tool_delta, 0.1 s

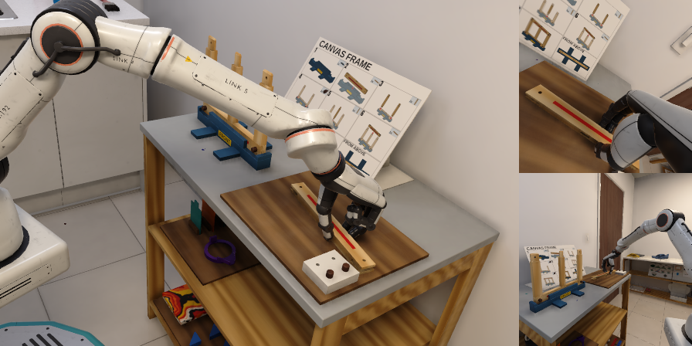R 238 639 832, 0 100 0, 91 0 41, 27, tips 21 42 176, 33 91 178, 9 91 178, -14 57 86, -30 57 78. Base. Camera 671, 5 52 85, 99 -10 0

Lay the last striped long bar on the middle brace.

R500500500500500500485t504536486i498481494m499481493r499501497l500501498
